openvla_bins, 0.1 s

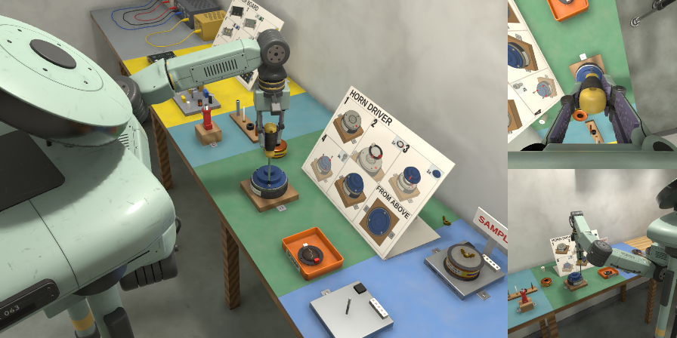R 42 -84 1219, -1 79 62, -99 6 -9, 31. Base. Camera 924, 0 -79 -62

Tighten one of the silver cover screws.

128 128 128 128 92 100 1 128 128 128
